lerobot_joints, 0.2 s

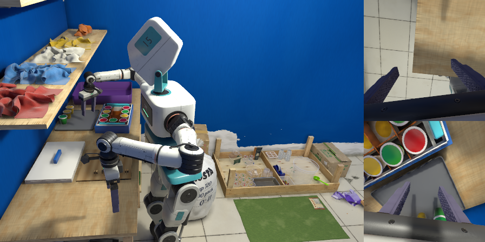R joints 90 90 -88 100 -100 86 -117, 398 -562 108, 12 -16 -98, 80 60 0, 69. L joints 132 72 -124 117 -77 90 -139, 380 350 162, 0 0 -100, 0 -100 0, 128. Torso joints 388. Base. Camera 462 1201 956, -35 -81 -47, -93 37 5
{"right_j1.pos": 90.1, "right_j2.pos": 90.3, "right_j3.pos": -88.5, "right_j4.pos": 99.8, "right_j5.pos": -99.7, "right_j6.pos": 86.4, "right_j7.pos": -117.2, "right_grip.pos": 54, "left_j1.pos": 131.5, "left_j2.pos": 72.3, "left_j3.pos": -124.4, "left_j4.pos": 116.9, "left_j5.pos": -77.1, "left_j6.pos": 89.7, "left_j7.pos": -139.0, "left_grip.pos": 100, "t1.pos": 388.4, "forward.pos": 0.0, "left.pos": 0.0, "turn_left.pos": 0.0}

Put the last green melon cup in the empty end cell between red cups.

{"right_j1.pos": 91.6, "right_j2.pos": 82.3, "right_j3.pos": -90.2, "right_j4.pos": 86.7, "right_j5.pos": -99.8, "right_j6.pos": 85.0, "right_j7.pos": -121.7, "right_grip.pos": 54, "left_j1.pos": 131.5, "left_j2.pos": 72.3, "left_j3.pos": -124.4, "left_j4.pos": 116.9, "left_j5.pos": -77.1, "left_j6.pos": 89.7, "left_j7.pos": -139.1, "left_grip.pos": 100, "t1.pos": 388.6, "forward.pos": 0.0, "left.pos": 0.0, "turn_left.pos": 0.0}
